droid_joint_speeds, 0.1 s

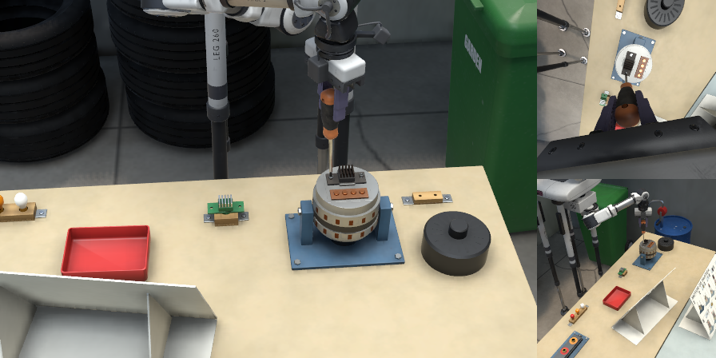R joints 54 116 -68 104 121 -102 119, 661 42 319, 1 0 -100, 87 49 1, 31. Torso joints 657. Base. Camera 1876 -158 1261, -74 5 -67, 8 100 0

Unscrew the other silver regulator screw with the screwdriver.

[-0.13, -0.23, 0.14, -0.02, -0.18, -0.21, -1.05, 0.80, 0.000, 0.000, 0.000, 0.00]
